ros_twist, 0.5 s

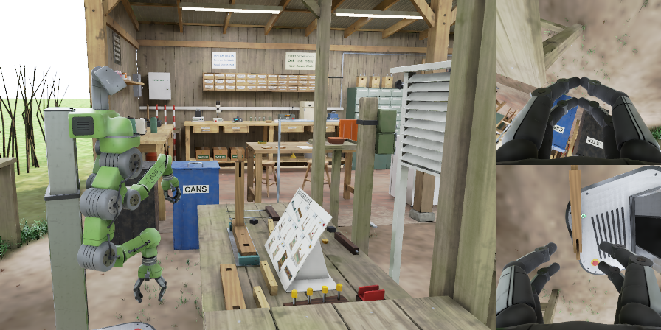R 180 -84 530, -1 -1 -100, -97 26 0, 64, tips 18 -40 146, 18 40 147, -18 40 147, -18 -40 146. L 413 500 778, 26 32 -91, -97 7 -25, 0, tips 19 9 146, 18 -4 146, -18 -6 146, -18 7 146. Base. Camera -41 -1638 1364, 38 91 -18, 92 -39 1

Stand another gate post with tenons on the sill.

right_twist: {linear: {x: 0.001, y: 0.000, z: -0.096}, angular: {x: 0.00, y: 0.00, z: 0.00}}
right_gripper: {position: 0.064}
right_thumb: {thumb_x: 0.000, thumb_y: 0.000, thumb_z: 0.000}
right_index: {index_x: 0.000, index_y: 0.000, index_z: 0.000}
right_middle: {middle_x: 0.000, middle_y: 0.000, middle_z: 0.000}
right_ring: {ring_x: 0.000, ring_y: 0.000, ring_z: 0.000}
left_twist: {linear: {x: -0.001, y: -0.001, z: -0.096}, angular: {x: 0.00, y: 0.00, z: 0.00}}
left_gripper: {position: 0.000}
left_thumb: {thumb_x: 0.000, thumb_y: 0.000, thumb_z: 0.000}
left_index: {index_x: 0.000, index_y: -0.002, index_z: 0.000}
left_middle: {middle_x: 0.000, middle_y: 0.000, middle_z: 0.000}
left_ring: {ring_x: 0.000, ring_y: 0.000, ring_z: 0.000}
cmd_vel: {linear: {x: 0.000, y: 0.000}, angular: {z: 0.000}}
